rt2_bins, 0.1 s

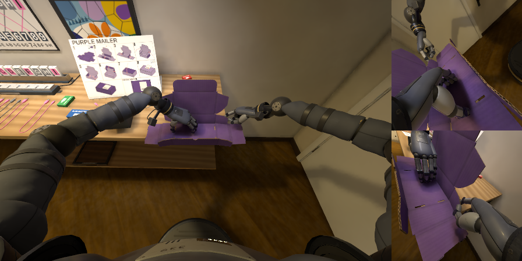R 575 -185 821, -10 25 -96, 78 63 9, 0, tips 33 78 94, 29 110 121, 6 40 64, -10 37 59, -22 37 55. L 549 59 817, 6 -1 -100, 8 100 0, 76, tips 18 0 124, 20 -92 125, 4 -91 125, -12 -93 122, -28 -94 107. Base. Head 0 52. Camera 122 0 1363, 62 0 -79, 0 -100 0

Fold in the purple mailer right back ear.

0 119 133 128 128 129 128 255 128 128 128 128 128 128 128 128 128 128 128 128 128 128 128 128 128 128 128 128 128 59 128 128 128 128 128 128 128 128 128 128 128 128 128 128 128 128 128 128 128 128
